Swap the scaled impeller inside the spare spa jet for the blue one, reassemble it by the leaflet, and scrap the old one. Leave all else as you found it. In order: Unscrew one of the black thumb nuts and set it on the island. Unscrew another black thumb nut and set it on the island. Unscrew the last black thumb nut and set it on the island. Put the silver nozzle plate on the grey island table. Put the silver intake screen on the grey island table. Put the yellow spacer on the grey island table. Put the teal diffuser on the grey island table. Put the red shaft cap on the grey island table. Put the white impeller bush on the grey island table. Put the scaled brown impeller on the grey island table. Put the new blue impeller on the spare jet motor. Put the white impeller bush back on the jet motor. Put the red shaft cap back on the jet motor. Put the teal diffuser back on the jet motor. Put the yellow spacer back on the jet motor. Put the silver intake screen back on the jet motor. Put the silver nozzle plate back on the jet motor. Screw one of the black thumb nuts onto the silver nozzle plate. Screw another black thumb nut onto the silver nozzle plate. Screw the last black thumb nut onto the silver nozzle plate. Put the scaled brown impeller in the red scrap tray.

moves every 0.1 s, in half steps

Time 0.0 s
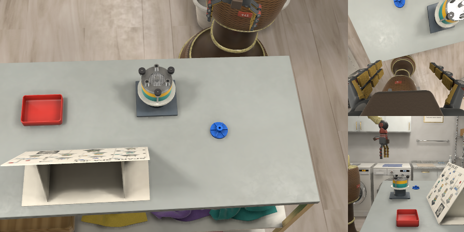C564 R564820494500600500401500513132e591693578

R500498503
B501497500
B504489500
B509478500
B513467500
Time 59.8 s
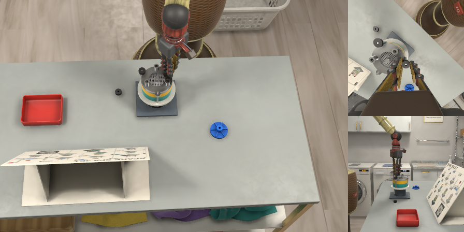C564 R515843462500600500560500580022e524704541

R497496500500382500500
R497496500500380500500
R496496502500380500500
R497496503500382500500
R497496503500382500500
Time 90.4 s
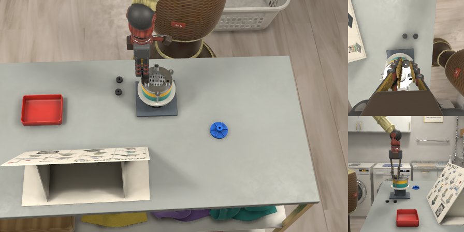C564 R490843461500600500482500598022e514706538

R497496500500382500500
R497496500500382500500
R497496500500380500500
R499496502500380500500
R499496502500382500500
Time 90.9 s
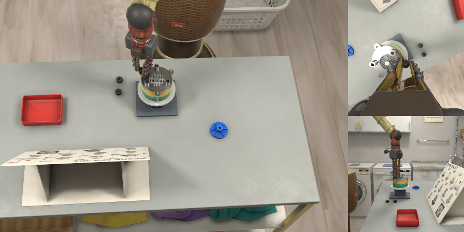C564 R490843461500600500404500527022e514706538

R499498502500382500500
R500498500500382500500
R499498502500382500500
R499498502500380500500
R500498503500380500500
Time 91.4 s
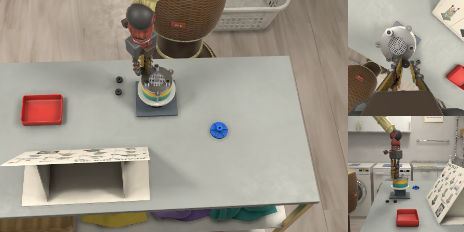C564 R490843460500600500434500425022e514706538

R500498503500382500500
R500498503500382500500
R500498503500380500500
R500498503500380500500
R500498503500382500500
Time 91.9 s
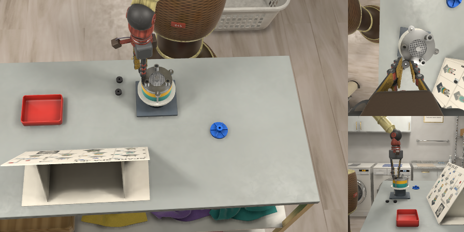C564 R490843460500600500539500408022e514706538

R500498503500382500500
R499496504500390500500
R499494504500430500500
R497490503
hold
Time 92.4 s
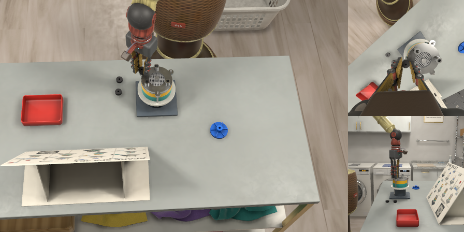C564 R490842460500600500586500449022e514706539

hold
hold
R500484503500500500500
R499468504500504500500
R496448507500522500500
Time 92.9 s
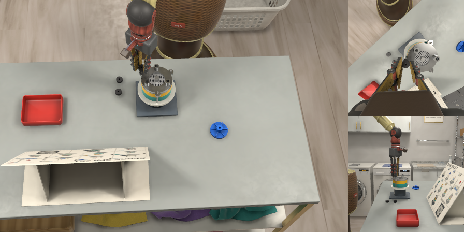C564 R490838461500600500585500447022e514705541

R492440515500544500500
R482452532500570500500
R472478553501590498500
R467520559501598498500
R467556556502600501500
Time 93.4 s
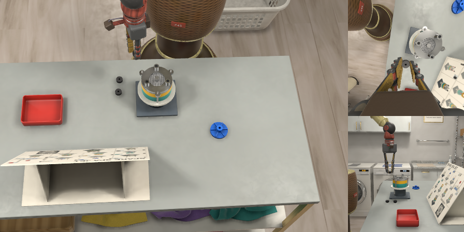C564 R484834472500600500525500403022e514700550

R471588552502600501500
R475602547502600501500
R479608543500600500500
R481606540499600502500
R484598534500600503500
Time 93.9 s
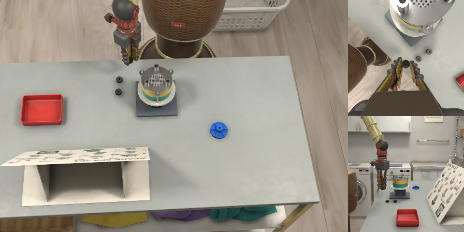C564 R477863483501600500436501423022e506709542

R489584525500600503500
R494568513499600502500
R498552506499596502500
R500534503499578502500
R503518503499556502500
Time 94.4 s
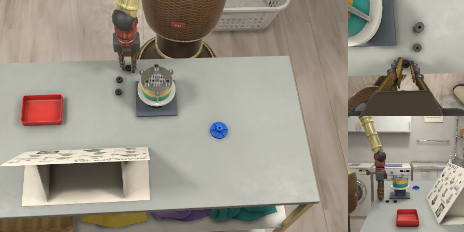C564 R476878485500600500400500496022e500718533

R503506503500530500500
R502498501500510500500
hold
hold
R502496501500500500540
R500496503500502500540
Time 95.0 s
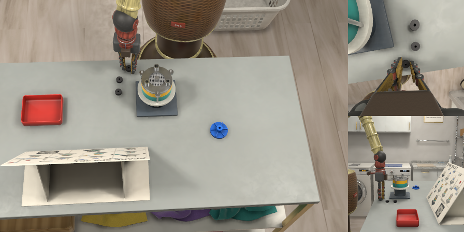C564 R476879485500600500400500505022e500719533

R500496503500500500540
R502496501500500500540
R502496501500500500540
R502494501500500500540
R500484503500500500540
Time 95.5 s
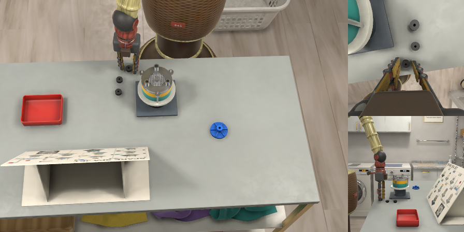C564 R476878485500600500400500505041e500719533

R500468503500500500540
R500444503500498500540
R502424501500498500540
R507408495500500500540
R512400489500500500540
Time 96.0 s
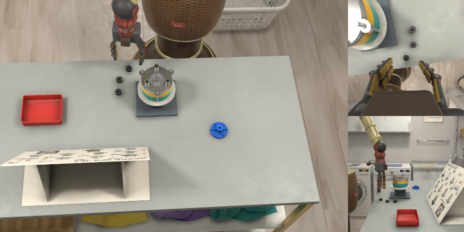C564 R476860485500600500400500504085e505709542

R519398482500500500539
R524400473
R532406464
R538414456
R549428444
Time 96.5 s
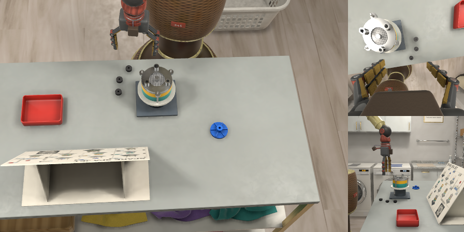C564 R485835475499600499400499504120e514700552

R557446435
R562468429
R563488428
R557508435
R543522450
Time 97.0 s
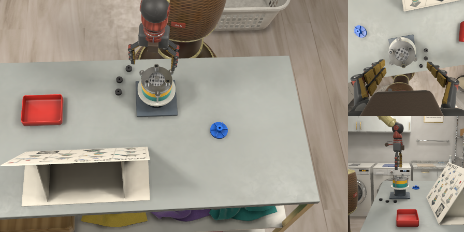C564 R501832457499600500400499504120e519702543

R525534474
R509542492
R500536500498500499500
R499522502
R499510502
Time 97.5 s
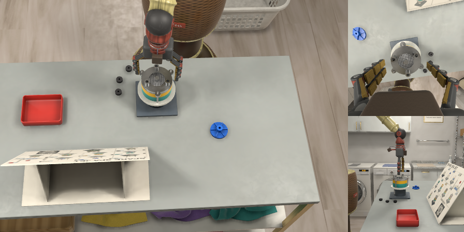C564 R503841454500600500400500504120e519706536

hold
hold
hold
R499510502
R499522502
R499526502
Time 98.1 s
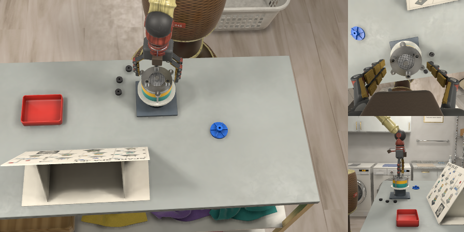C564 R503844454500600500400500504120e519708534

R499522502
R497516503
R497510503
R500504503
R500500503
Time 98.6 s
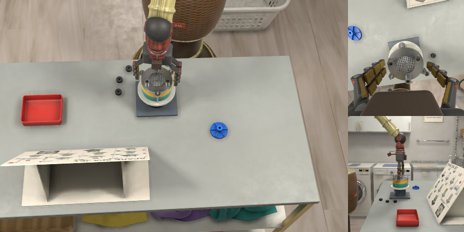C564 R503848454500600500400500504120e518710532

hold
hold
R499496502500500500478
hold
hold
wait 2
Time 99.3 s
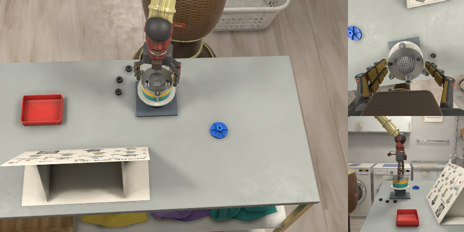C564 R503848454500600500400500504109e518710532

hold
hold
hold
hold
R499498504500500500490
R499494504
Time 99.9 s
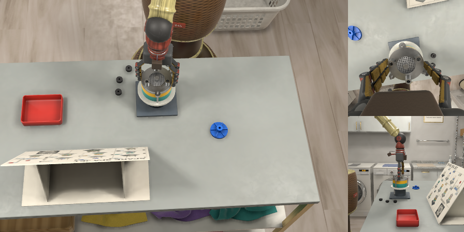C564 R503848454500600500400500504104e518709532

R500484503
R499476502
R499470502
R500464503
R500456503
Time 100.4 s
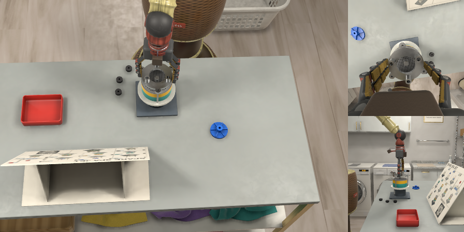C564 R503841454499600500400499504104e519707535

R519454503
R547458504
R575468505
R597482505
R604498506
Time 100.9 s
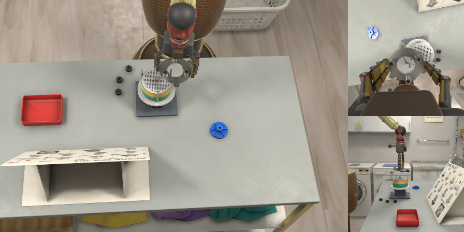C564 R521834455499600500400499504104e526703540

R604512506
R600526505
R594542505
R587554504
R581564507
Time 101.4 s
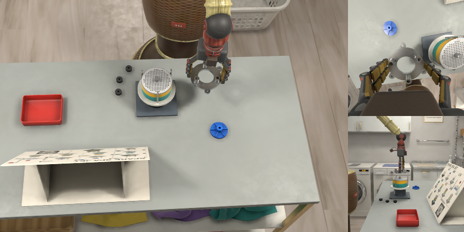C564 R547845456498600501400498504104e536706536

R578568505
R575572505
R573576505
R570576505
R564574506
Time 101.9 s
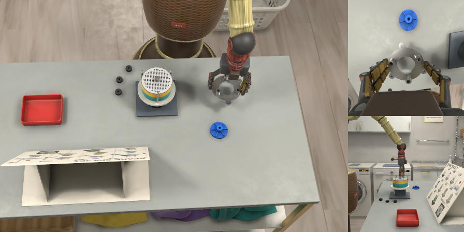C564 R568866457499600501400499504104e547717525

R554572505
R537564503
R517554502
R504540501
R499524502
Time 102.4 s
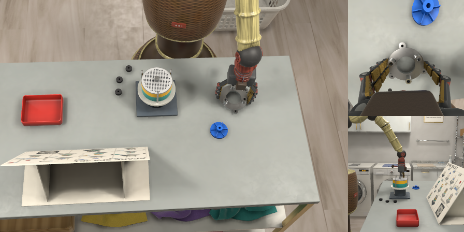C564 R575881457499600501400499504104e554727518

R497510503
R499502502
hold
hold
R499498502500500500516
hold
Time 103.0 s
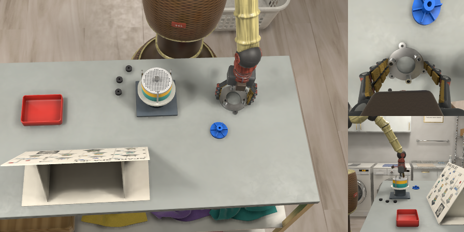C564 R575882457500600500400500504104e555728517

R497496503
hold
hold
R499494502
R499482502
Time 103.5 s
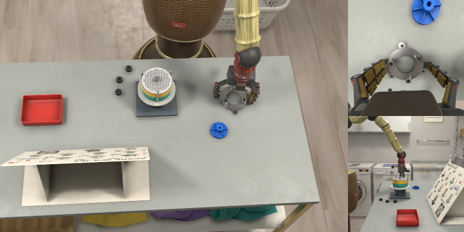C564 R575881457500600500400499504120e554728517

R497462503
R487438502
R473420503
R456410502
R443406501
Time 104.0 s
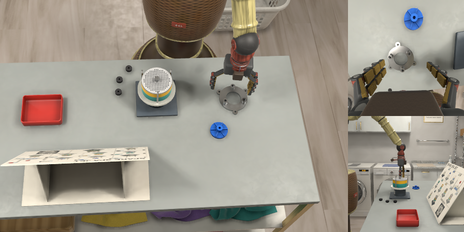C564 R569863457500600500400500504120e549718525

R433408500
R426412499
R416426499
R406440498
R395460499
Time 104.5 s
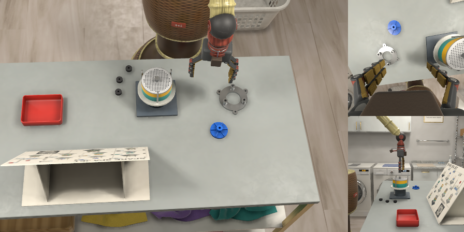C564 R547843456500600500400500504120e537707536

R389476499
R387488499
R387496499
R389498499
R398500498
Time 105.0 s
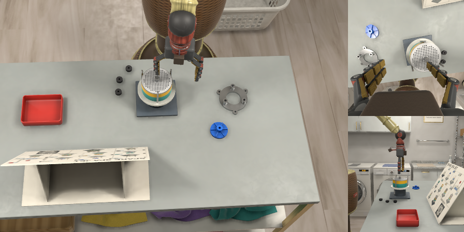C564 R517841455501600500400501504120e526706537

R413500499499500502500
R431502500
R451504502
R466504502
hold
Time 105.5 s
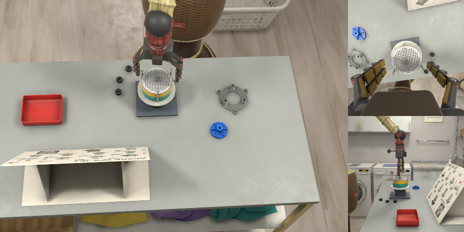C564 R503842454500600500400500504120e519707535

hold
hold
R499504502500500500460
R496512502500500500460
R496514502500500500460
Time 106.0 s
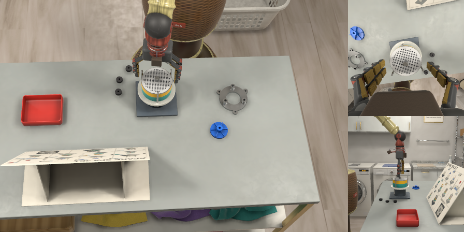C564 R503845454500600500400500504120e518708534

R497508500
R499500502500500500460
R499496504500500500460
R500496503500500500460
R500498503500500500460
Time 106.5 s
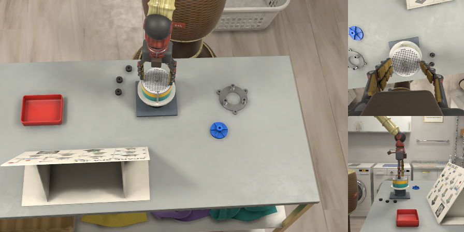C564 R503845454500600500400500504082e518708534

R499498502500500500460
R499496502500500500460
R499496502500500500462
hold
hold
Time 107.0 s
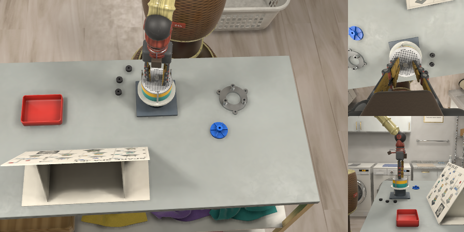C564 R503845454500600500400500504036e518709533

hold
hold
R499498504500500500479
hold
R499496502
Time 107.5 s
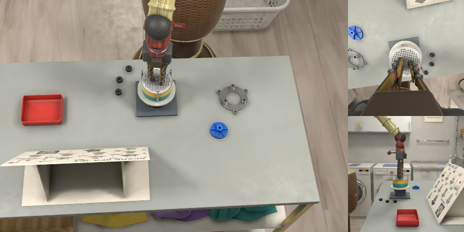C564 R503846454500600501400500504016e518709533

hold
hold
hold
R500496503498500499494
hold
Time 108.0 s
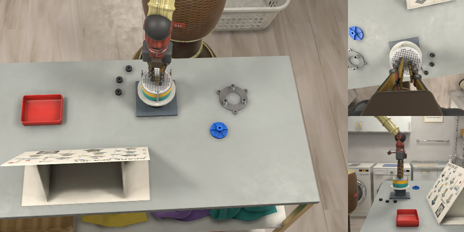C564 R503846454500600500400500504014e518708533

R499490504
R497478503
R499462502
R500446503
R511444509
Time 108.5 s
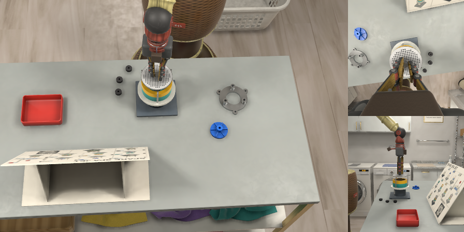C564 R503837454500600500400500504014e519706537

R531450522
R553462536
R576476550
R587492555
R589508556
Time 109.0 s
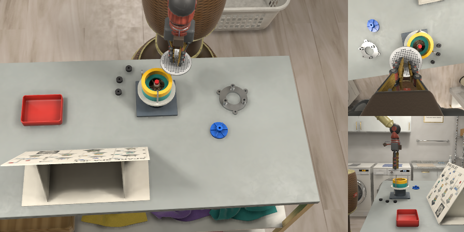C564 R521831465499600499400499504014e526699550

R583530554501500498500
R573552550
R561570543
R549584535
R539594526
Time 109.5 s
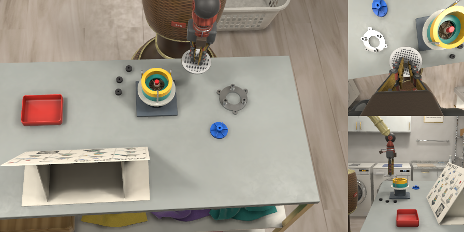C564 R539849477499600500400499504014e532701549

R528600522
R520598517
R511590512
R505576507
R502560504
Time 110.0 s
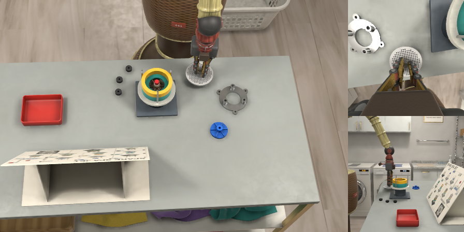C564 R543873479500600501400500504014e536713534

R499542504
R497526503
R497512503
hold
hold
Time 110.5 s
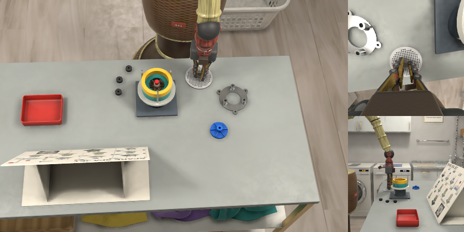C564 R543878479500600500400500504014e537717530

R499500502500500500540
R499498502500500500540
R499498502500498500540
R499498502500498500540
R499498502500500500540
R497494503500500500540
R497480503500500500540
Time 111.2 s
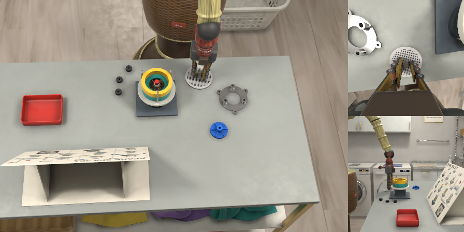C564 R543878479500600500400500503028e537717530

R496464502500502500540
R494440500500502500540
R490420496500500500540
R479404487500500500540
R469400484500500500540
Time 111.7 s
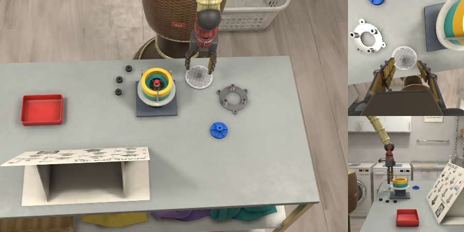C564 R541861478500600500400500504073e534707541

R462398480500500500540
R459400477502500501540
R448408468
R435422462
R422444453
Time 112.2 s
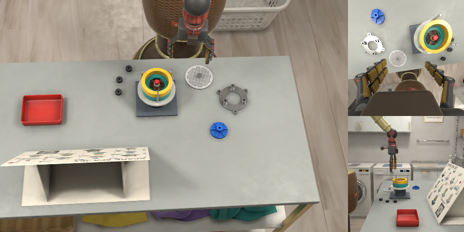C564 R528837470500600500400500504117e529699551

R413464448
R411482446
R416494450
R429506459
R446514471499500502500
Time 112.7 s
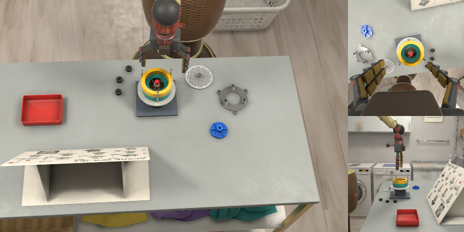C564 R507833456500600501400500504122e521703541

R471532485
R490544496
R499540502
R500526503
R500512503
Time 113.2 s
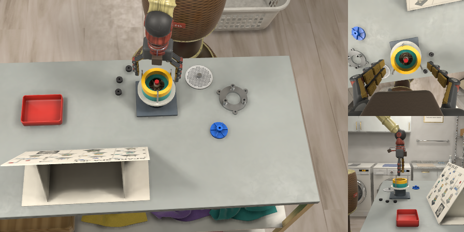C564 R503842454500600500400500504122e519707535

hold
hold
hold
R499514502
R499534502
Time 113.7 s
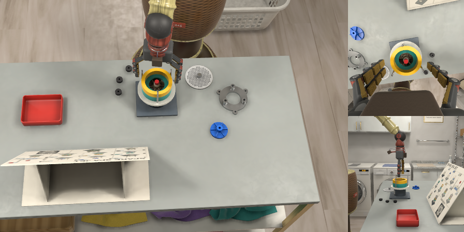C564 R503845454500600500400500504122e519708534

R499544502
R499542502
R499532504
R499518504
R499506504
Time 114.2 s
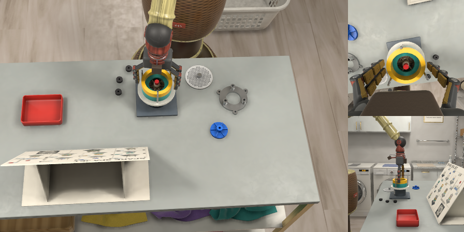C564 R503855454500600500400500504122e518712529

hold
hold
hold
R499498502500500500478
hold
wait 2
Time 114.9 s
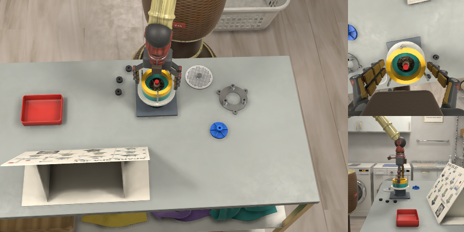C564 R503855454500600500400500504121e518712529

hold
hold
hold
hold
hold
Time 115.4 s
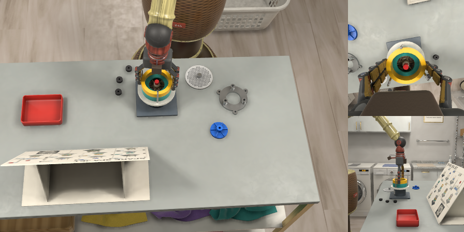C564 R503855454500600500400500504107e518712529

hold
R499490502498500499490
R499480502
R500464503500500500500
R500450503
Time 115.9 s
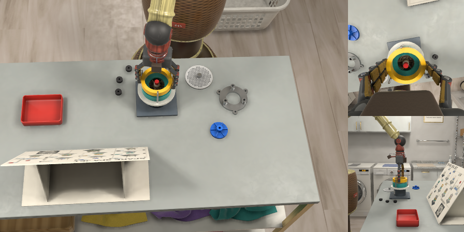C564 R503851454500600500400500504106e518711531

R499440502
R499438502
R486442504
R465448509
R438462513
